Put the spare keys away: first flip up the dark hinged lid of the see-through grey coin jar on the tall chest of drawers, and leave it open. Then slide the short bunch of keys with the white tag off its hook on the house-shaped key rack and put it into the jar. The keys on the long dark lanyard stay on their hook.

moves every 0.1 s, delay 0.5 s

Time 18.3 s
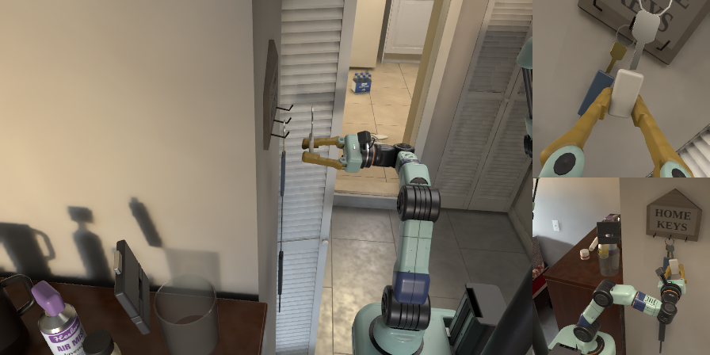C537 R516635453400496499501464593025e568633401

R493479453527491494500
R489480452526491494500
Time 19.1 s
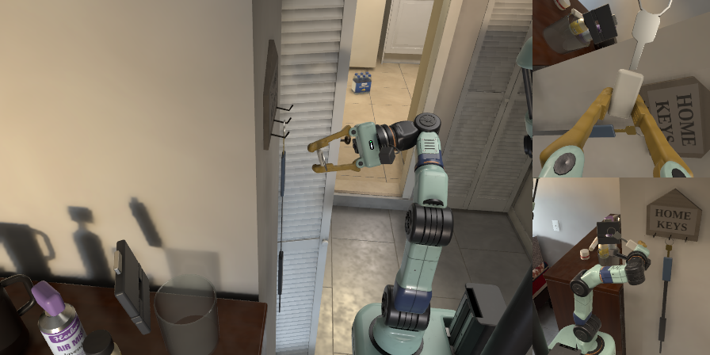C537 R515617418404521483474414544025e566629383

R484490467526490502500
R486491471525491503500
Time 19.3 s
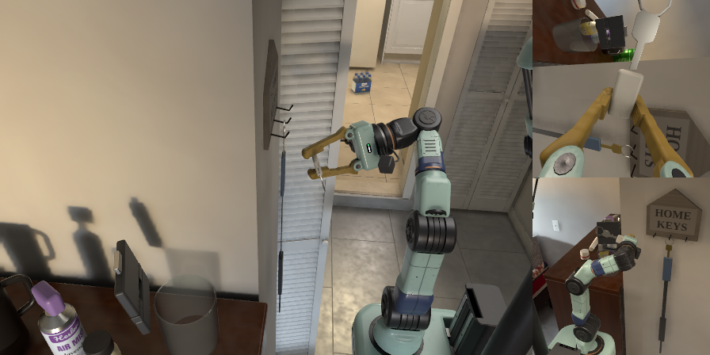C537 R512614408406528482468408525025e565629378

R487492475525491504500
R487493478525490505500
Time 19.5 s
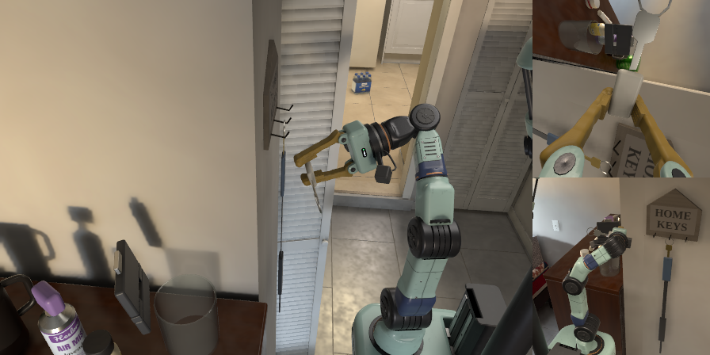C537 R508612399408534482464407504025e566629376

R486494480524491506500
R484495481524491506500
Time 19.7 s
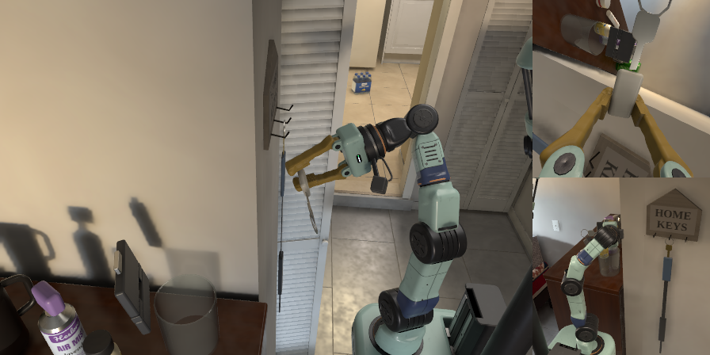C537 R504610392409538483465408483025e568629374

R481496481525491506500
R474499481526491507500
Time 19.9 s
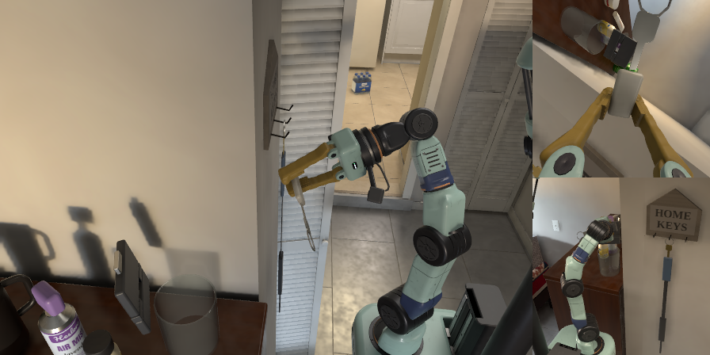C537 R501608385409539484468412464025e569629375

R467502480526492507500
R459508480524494506500
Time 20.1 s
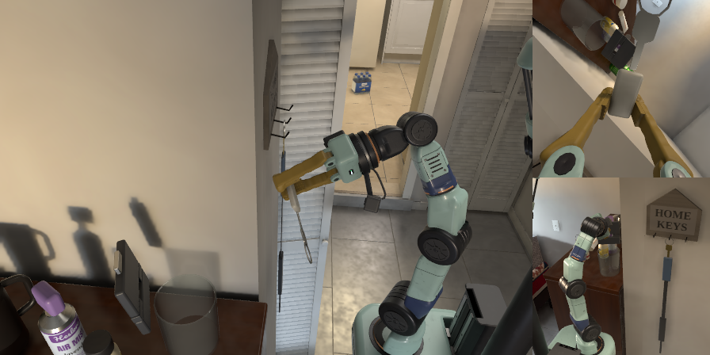C537 R499607381409539485474419447025e571629376

R451513482522495505500
R447518489520497504500
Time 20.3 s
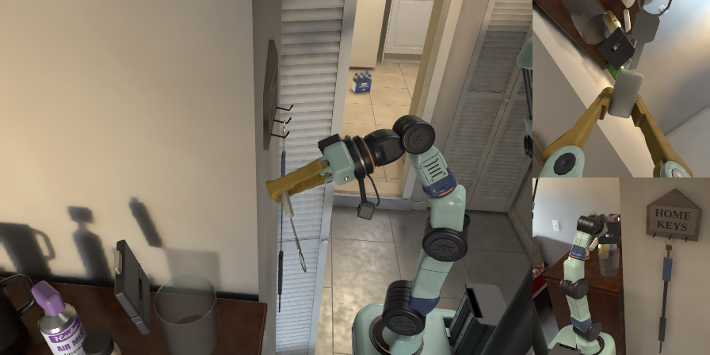C537 R496606377408538486481429432025e571629378

R448521497517498504500
R452524503513499503500
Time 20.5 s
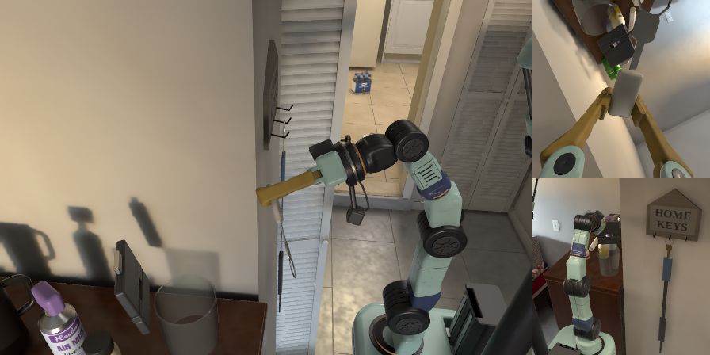C537 R491606373408536487489442419025e570629380

R459524507511500502500
R469521507508500501500
